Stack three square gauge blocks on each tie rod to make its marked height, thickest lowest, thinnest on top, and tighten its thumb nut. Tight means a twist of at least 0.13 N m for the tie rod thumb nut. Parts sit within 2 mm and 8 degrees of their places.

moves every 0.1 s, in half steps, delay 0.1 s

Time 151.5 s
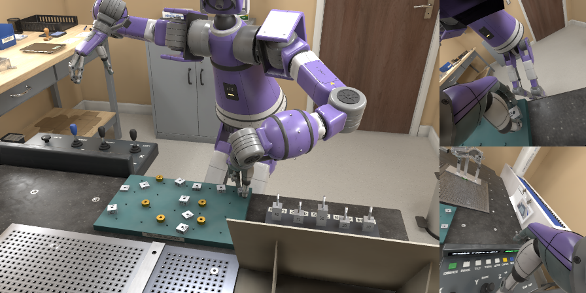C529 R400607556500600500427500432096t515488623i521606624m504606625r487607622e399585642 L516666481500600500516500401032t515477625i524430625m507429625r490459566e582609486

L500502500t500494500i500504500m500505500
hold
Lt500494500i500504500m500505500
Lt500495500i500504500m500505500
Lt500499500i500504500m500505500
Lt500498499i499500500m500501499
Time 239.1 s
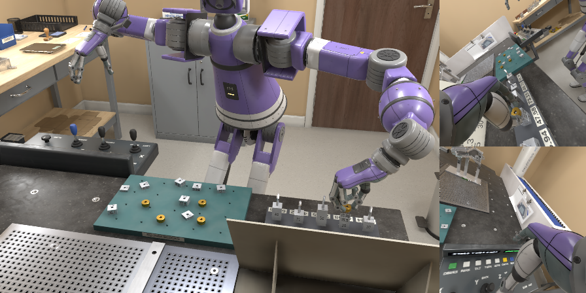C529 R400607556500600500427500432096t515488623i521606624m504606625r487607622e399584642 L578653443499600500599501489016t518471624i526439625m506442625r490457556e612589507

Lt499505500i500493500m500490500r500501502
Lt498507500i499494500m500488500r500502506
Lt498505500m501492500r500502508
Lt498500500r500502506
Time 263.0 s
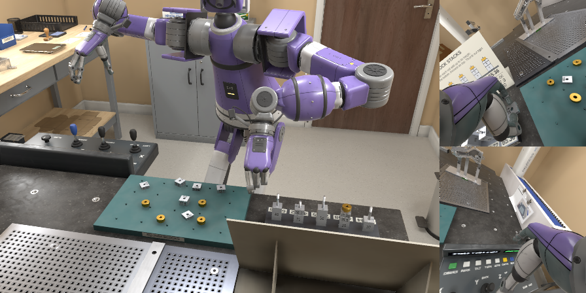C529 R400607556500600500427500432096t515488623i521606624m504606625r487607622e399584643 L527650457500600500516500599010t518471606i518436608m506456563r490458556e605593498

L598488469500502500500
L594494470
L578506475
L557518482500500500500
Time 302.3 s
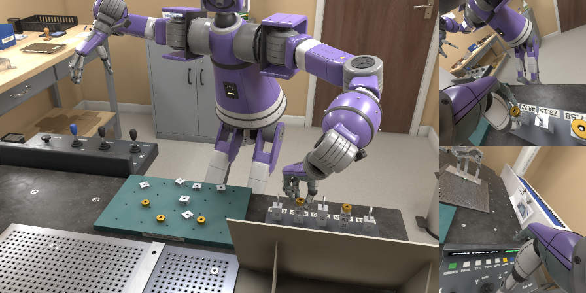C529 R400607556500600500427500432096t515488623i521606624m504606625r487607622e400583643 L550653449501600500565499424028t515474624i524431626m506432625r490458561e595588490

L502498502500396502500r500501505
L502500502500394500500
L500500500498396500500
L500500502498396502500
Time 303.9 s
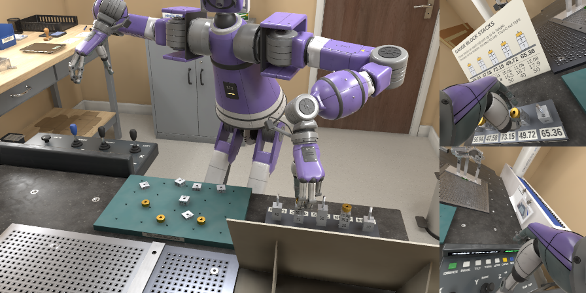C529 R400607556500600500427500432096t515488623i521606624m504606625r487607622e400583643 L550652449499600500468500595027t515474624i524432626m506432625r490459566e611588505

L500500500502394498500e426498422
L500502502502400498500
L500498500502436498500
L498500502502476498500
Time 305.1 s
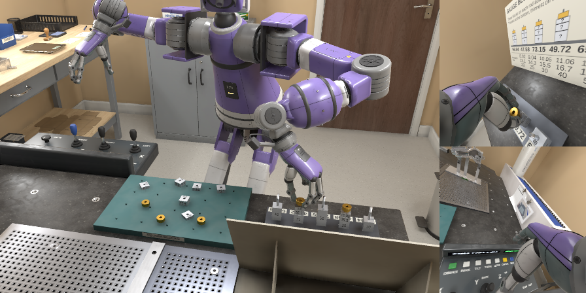C529 R400607556500600500427500432096t515488623i521606624m504606625r487607622e400583643 L551652449500600500417500556017t515471625i524439626m506438625r490459566e597589492

L500502500500548500500i500501500m500505500
L500502500500584500500t500494499i499502499m500500499
L500500502500602500500t500488498i499505498m500502499r500500498
L500498502500604502500t501483495i499508497m499503498r500500497
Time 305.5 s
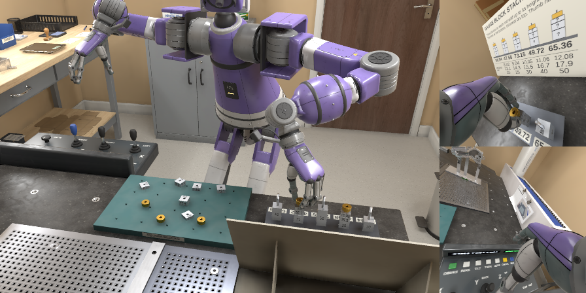C529 R400607556500600500427500432096t515488623i521606624m504606625r487607622e400583643 L551653449500600500458500591015t516470624i524440626m507440625r490459565e608588502

L500498500500604502500i499509497m499505498
L500498500498604502500i498511497m499506498r500500497
L500498498498594502500t500487496m500506498r500500497
L500498500500582502500
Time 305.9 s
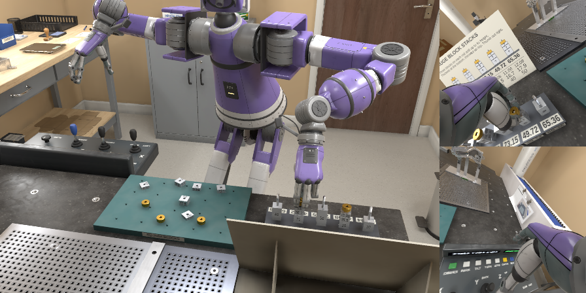C529 R400607556500600500427500432096t515488623i521606624m504606625r487607622e400583643 L550653449500600501531499595013t516468624i524440626m506440625r490459561e618587515

L502498500500578502500r500500497e509502514
L502500498500574502500
L502500500500572502500
L502500498500574502500i498510496r500499498
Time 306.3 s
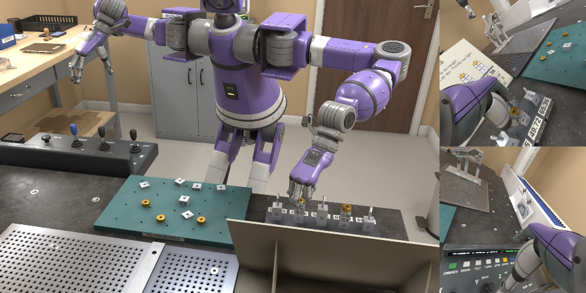C529 R400607556500600500427500432096t515488623i521606624m504606625r487607622e399584643 L551653449500600501578499563013t515468624i524441626m506440625r490459559e618587516

L502500498500578500500
L500498498500584500500
L500498498500592502500r500499499e463502442
L502498498500598502500
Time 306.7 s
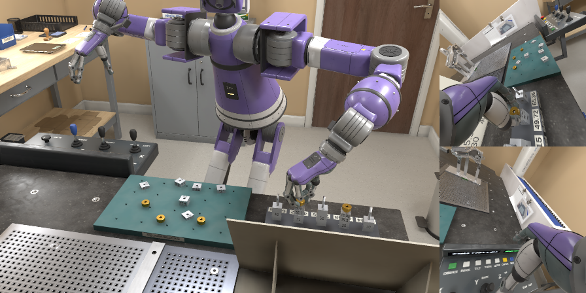C529 R400607556500600500427500432096t515488623i521606624m504606625r487607622e400583643 L550653449500600500600499505013t516468624i524441626m506440625r490458557e612588507

L502498498500602500500e437498426
L500498498500606500500
L500498498500604500500
L500498498502604500500
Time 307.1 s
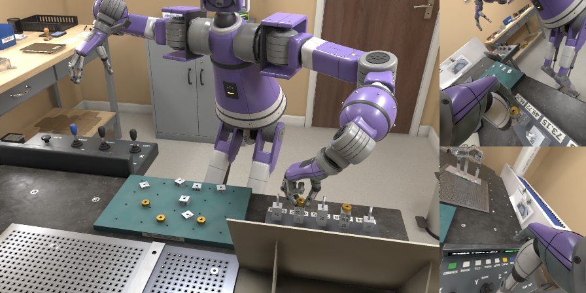C529 R400607556500600500427500432096t515488623i521606624m504606625r487607622e400583643 L550653449500600500575500433013t516468624i524440626m506440625r490458557e598588493

L500498498502606498500e421498445
L499498496500604498500
L500496498500606498500
L500496498500602498500e454492477
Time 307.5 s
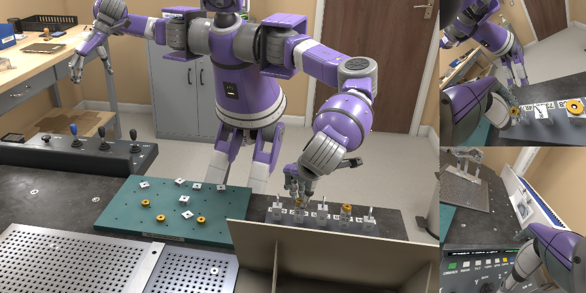C529 R400607556500600500427500432096t515488623i521606624m504606625r487607622e400583643 L550653449500600500504500400013t515468624i524440626m506440625r490458557e584589484

L499498496500564498500
hold
hold
L500496498500500500500
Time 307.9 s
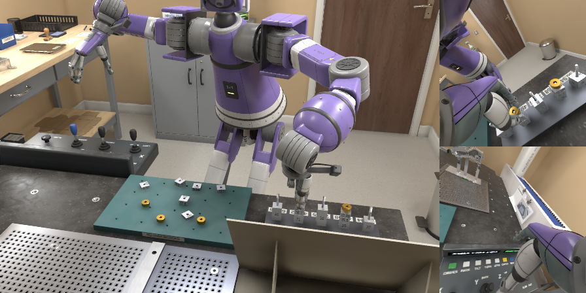C529 R400607556500600500427500432096t515488623i521606624m504606625r487607622e400583643 L550653449500600500476500403013t515468624i524440626m506439625r490458557e581588482

L500500500
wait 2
L500500498
Lt501489497r500499499
L500498498t501495499i499505499m500503499
L499496496500498500500t500501500i500499500m500499500r500501500
L499496496500496500500t500501500r500501501
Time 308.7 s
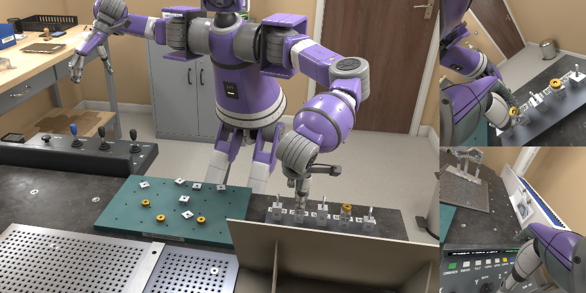C529 R400607556500600500427500432096t515488623i521606624m504606625r487607622e400583643 L550653449500600500476500403014t515469624i525440626m506439625r490457556e581588482

L500498498500492500500t500502500i500499500m500499500
L500498500500464500500t500503500i500499500m500499500
L500498500500424500500t500504500i500497499m500497499
L502500500500402500500t500504500i499493499m500495499r500501504
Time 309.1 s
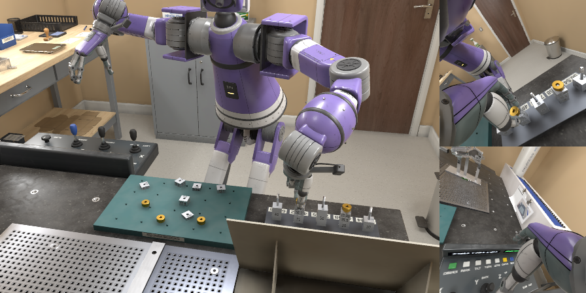C529 R400607556500600500427500432096t515488623i521606624m504606625r487607622e400583643 L550653449501600500496500400019t515471624i525437626m506436626r490458557e584589483

L502500500500396500500i499493498r500501505e558498533
L500500500500396500500i499496500r500501505
L500498500500398500500i499500500r500501505
L500500502498396502500r500501504
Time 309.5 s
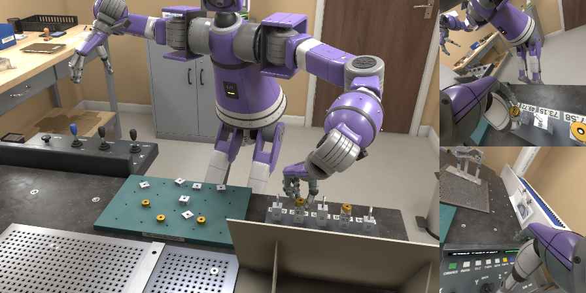C529 R400607556500600500427500432096t515488623i521606624m504606625r487607622e400583643 L550653448501600500568499427028t515474624i524430625m506432625r490459562e597588492

L500498502498398502500
L500498502500396502500i500501500r500500502
L500500502498398502500
L500500502498404500500
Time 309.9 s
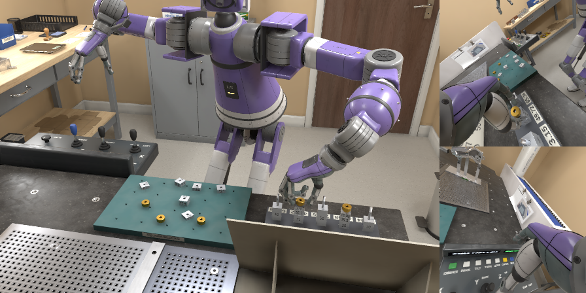C529 R400607556500600500427500432096t515488623i521606624m504606625r487607622e400583643 L551652449501600501600499496027t515474624i523432625m506432625r490460566e612588507

L500500502500414500500
L498500502498420500500
Re498500500 L498498502498422500500e520502535
L498498502498426502500
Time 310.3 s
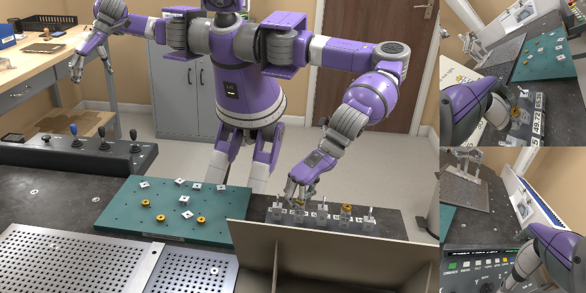C529 R400607556500600500427500432096t515488623i521606624m504606625r487607622e400583643 L551653449501600501582499557027t515474624i523432625m506432625r490460566e618587516

L498498500498426502500
L500500500500424500500
L500500498500420500500
L500500498500414500500
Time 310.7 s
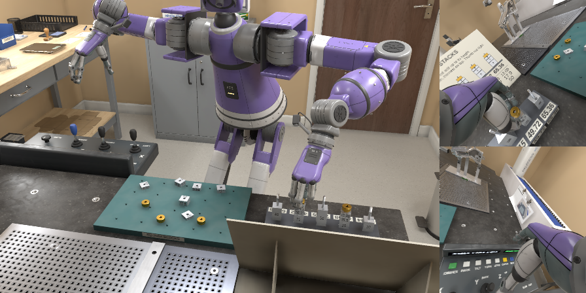C529 R400607556500600500427500432096t515488623i521606624m504606625r487607622e400583643 L551652449500600501537499593027t515474624i523432625m506432625r490460566e618587516

L500500500500402500500
L500500500500396498500
L498500498500396498500e440504421
L498500500500428498500
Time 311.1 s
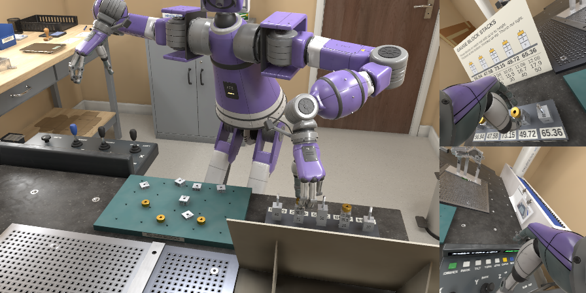C529 R400607556500600500427500432096t515488623i521606624m504606625r487607622e400583643 L551652449498600500466499594027t515474624i523432625m506432625r490460566e609588502

L500498500499468496500
hold
hold
hold
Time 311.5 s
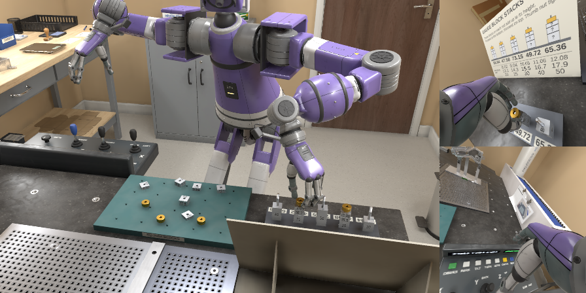C529 R400607556500600500427500432096t515488623i521606624m504606625r487607622e400583643 L551652449500600499445500584027t515474624i523432625m506432625r490460566e606588499

L500502500502502500500t500496500i500504500m500504500
L500502500500504500500
L502502500500506500500t500496500i500505500m500504500
L502502500500506500500t500496500i500505500m500504500
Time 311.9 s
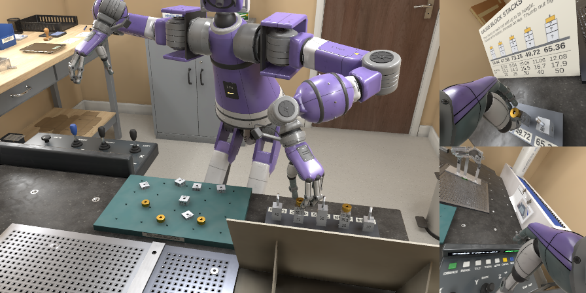C529 R400607556500600500427500432096t515488623i521606624m504606625r487607622e400583643 L551652449500600499447500585021t515471624i523436625m506435625r490460566e606588500

L500502500500514500500t500501500i500505500m500504500
L500502500500548500500i500505500m500504500
L500502500502584502500i501500500m500504500
L500500502500600502500i500499500m500504500
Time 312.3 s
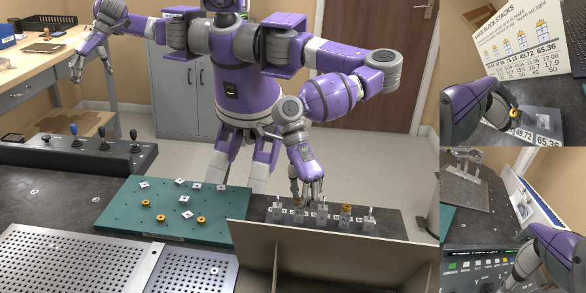C529 R400607556500600500427500432096t515488623i521606624m504606625r487607622e400583643 L550653449500600500471500596017t515472624i524440626m506439625r490460566e612588507

L500498502500600502500t500498500i500502499m501500500
L498498500500594502500t501487497i498509498m500504498r500500498
L498500500500582502500t502476492i498515495m500509495r500500497
L500500502498576502500t503471488i497518493m499514493
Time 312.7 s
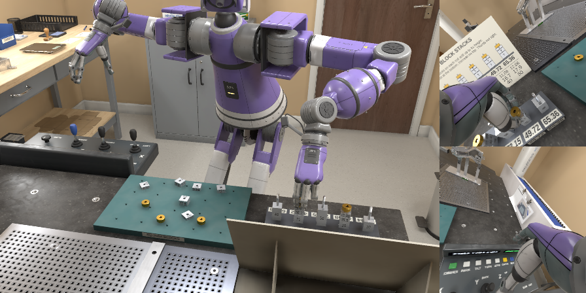C529 R400607556500600500427500432096t515488623i521606624m504606625r487607622e400583643 L551653449501600501542499591014t515469624i524439626m506441625r490460565e619586516

L500498500498574502500r500500497e500504500
L500498500500574502500t504472489i496517493m499514493r500500497
L500498500500578500500t504473489
L498498500500584500500r500500497
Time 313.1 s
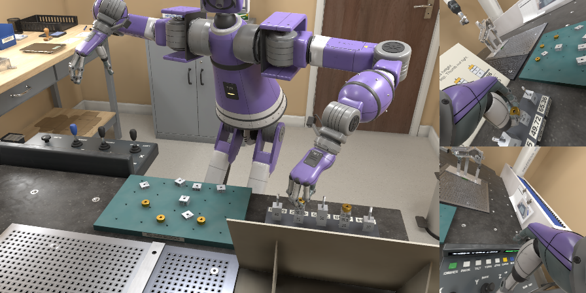C529 R400607556500600500427500432096t515488623i521606624m504606625r487607622e400583643 L551653449500600501583499555012t515468624i525440626m506441625r490460561e617587514

L500498500500588500500
L500498500500594502500i497518493r500499497e458502439
L500498500500600500500
L500498500500604500500e435498428
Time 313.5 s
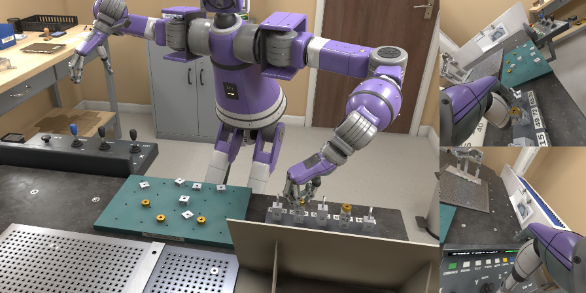C529 R400607556500600500427499432096t515488623i521606624m504606625r487607622e400582643 L551653449500600501599500490012t515467624i525440626m506441625r490459558e608588502

L500498500500604500500r500499498
L500498500500604498500
L500498500500604498500t503476490i495516494m499512494r500499499
L500498500500604498500t503473488i494517493m499513493r500499499e429498454
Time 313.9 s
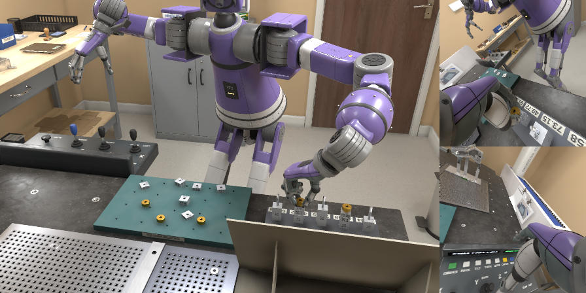C529 R400607556500600500427500432096t515488623i521606624m504606625r487607622e400583643 L550653449500600500563500422011t515467624i526441626m506441625r490458556e592589488

L500498500500602498500
L500498500500604498500t503473489
L500498498500592500500m500513494e464494483
L500498498500554500500
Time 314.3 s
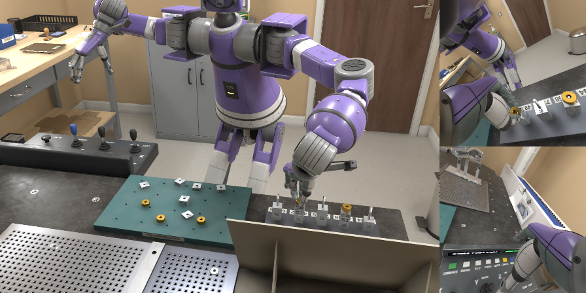C529 R400607556500600500427500432096t515488623i521606624m504606625r487607622e400583643 L550653449500600501491501400012t515467624i523439626m505442625r490457555e581588482

L500498498498518498500
hold
hold
hold
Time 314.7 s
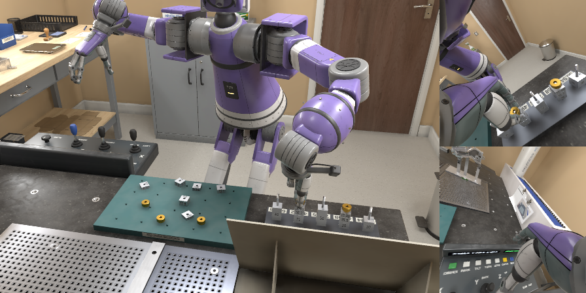C529 R400607556500600500427500432096t515488623i521606624m504606625r487607622e400583643 L550653449501600501475501403012t516467624i523439626m505441625r490457555e581588482

Lt501481493i499514495m500510495
L500498498498498500500t500494499i500504499m500503499
L502498498498494500500t500501500i500499500m500499500
L502498498498486500500t500501500i499498500m500499500
L502498498498450500500t500502499m500499499
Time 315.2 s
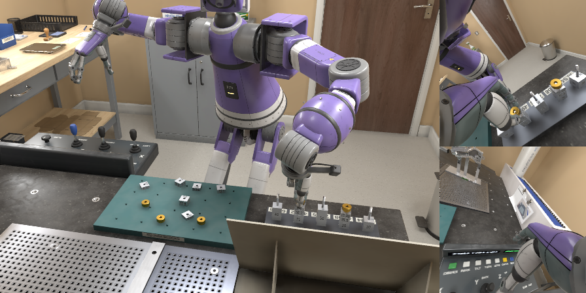C529 R400607556500600500427500432096t515488623i521606624m504606625r487607622e400583643 L550653449500600500478500403015t515469624i524437627m505439626r490457555e581588482

L502500500498414500500t500502499i499498499m500499499
L502500500500398500500t500506500i499494499m500494499r500501502e548500524
L500500500500396500500i500494499m501493500r500501505
L500500500500394500500t500503501i501497500m501494500r500501505
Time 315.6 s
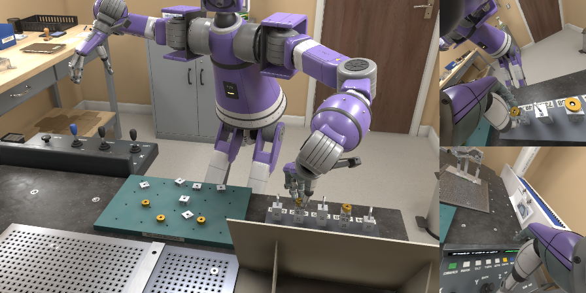C529 R400607556500600500427500432096t515488623i521606624m504606625r487607622e400583643 L550652449501600500539500408023t515472623i522433626m505435625r490458556e591588487

L500500502500394500500m501498500r500501505
L502500502500398500500m500501500r500501505
L502500502498396502500i500501500r500501505
L500500502498396502500
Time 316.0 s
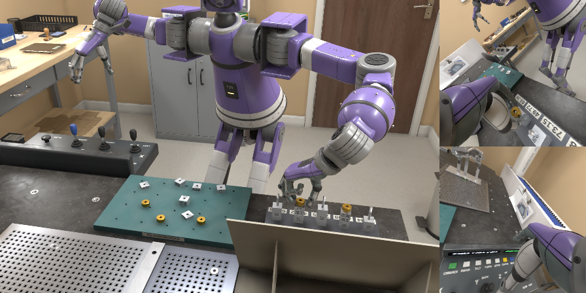C529 R400607556500600500427500432096t515488623i521606624m504606625r487607622e400583643 L551652449502600501593499462028t515474624i524431626m506432625r490459563e607588500

L500500502498396502500
L500498502498406500500
L500498502498416500500
L498500502498422500500
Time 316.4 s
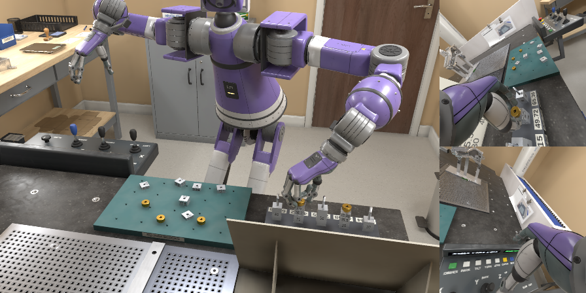C529 R400607556500600500427500432096t515488623i521606624m504606625r487607622e400583643 L551652449501600501593499536027t515474624i523432626m506432625r490459565e617587513

Re498500500 L498500502498426502500e517502529
L498498502498426502500
L498498500498446502500
L500500498500474500500
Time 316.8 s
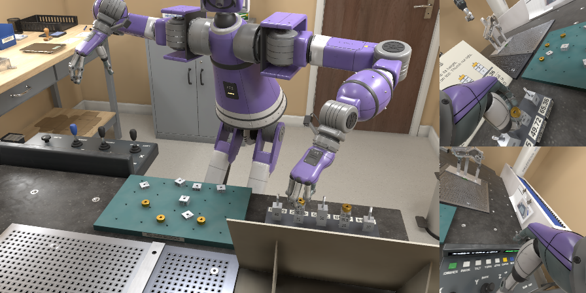C529 R400607556500600500427500432096t515488623i521606624m504606625r487607622e400583643 L551652449500600500561500579027t515474624i523432626m506432625r490459565e619587518

L500500498500494500500
hold
Li500501500
L500500502t500496500i500506500m500505500
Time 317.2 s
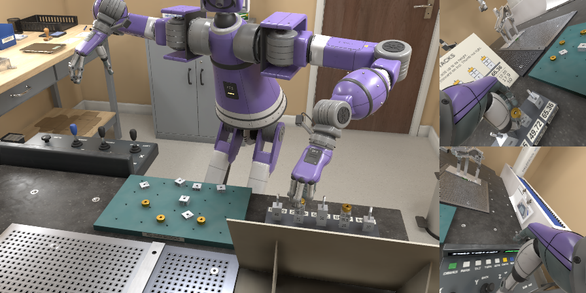C529 R400607556500600500427500432096t515488623i521606624m504606625r487607622e400583643 L551652449500600500557500582027t515474624i523432626m506432625r490459565e619587517

hold
L500502500500504500500t500496500i500506500m500505500
L500502500t500496500i500506500m500505500
L500502502500506500500i500501500m500505500
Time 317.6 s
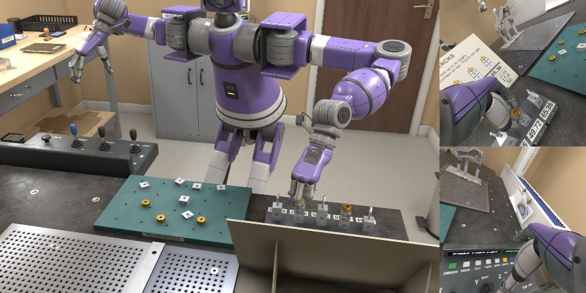C529 R400607556500600500427500432096t515488623i521606624m504606625r487607622e400583643 L551652449500600500558500582018t515471624i524438626m506437625r490459565e619587518

L500502502500508500500t500501500m500505500
L500502502502524500500t500494498i499506498m500503498
L500502502502550500500t501483495i498513496m500508496r500500498
L500502502500568500500t503472489i497518494m499513493r500500497
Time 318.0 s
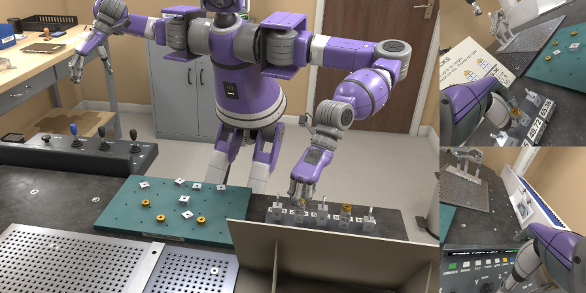C529 R400607556500600500427500432096t515488623i521606624m504606625r487607622e400583643 L551652449500600501569499572015t515469624i524439626m506440625r490459565e619587517

L500500500500576500500t503471488i497518493m499514493
L500500500500582500500m500514493r500500497
L500500500500586500500i497518493r500500497
L500500500500592500500
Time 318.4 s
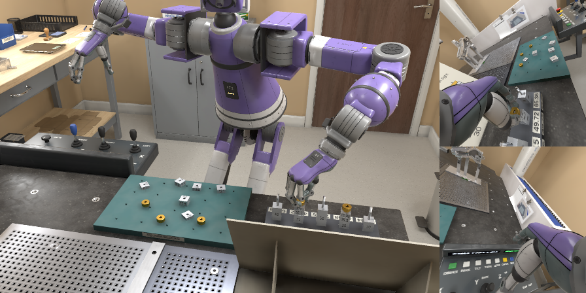C529 R400607556500600500427500432096t515488623i521606624m504606625r487607622e400583643 L551653449500600501598500522012t516467624i524440626m506441625r490459562e614588509

L500500500500598500500m499514493r500500497e446500432
L500500500500598500500
L500500500500596500500
L500500500500596500500r500499498
